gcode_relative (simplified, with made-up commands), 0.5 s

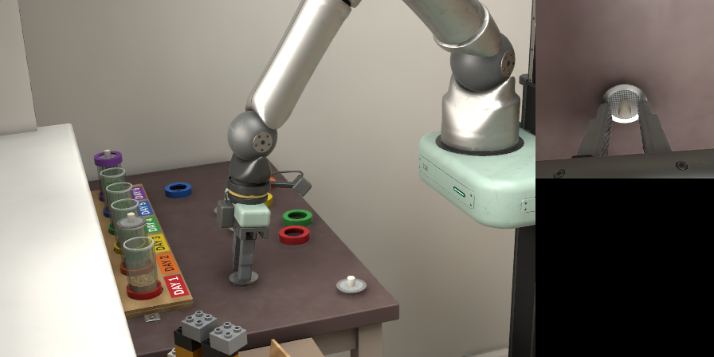R 564 185 24, 14 0 -99, 0 100 0, 26. Camera 842 1422 659, -24 -90 -36, -96 28 -5

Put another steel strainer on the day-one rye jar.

G91 G1 X0.1 Y0.0 Z-0.4 A0.0 B0.0 C0.0 S8.0
